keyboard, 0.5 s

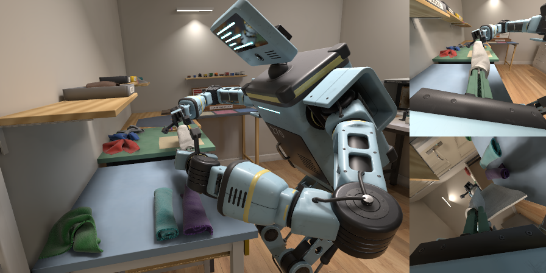R -98 216 938, 19 16 -97, 29 93 21, 5. L -56 235 713, -20 7 98, 96 23 18, 4. Base. Camera 1162, -1 25 97, 100 5 0

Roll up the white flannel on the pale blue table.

R> d5 f4 s18 i4 e3 l19 x5 L> d5 f4 s18 i4 q1 l18 x4
